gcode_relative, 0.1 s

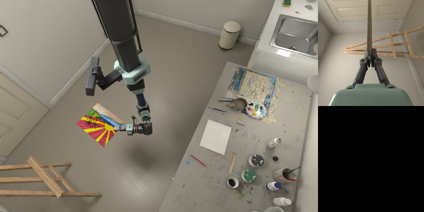R 305 90 259, 71 -70 0, 0 0 -100, 3. Base. Camera 334 716 1451, -28 -40 -87, -73 68 -7

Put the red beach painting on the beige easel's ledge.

G91 G1 X0.0 Y0.0 Z0.0 A0.0 B0.0 C0.0 S0.4
M100 (base) 27.1 -0.3 -2.0
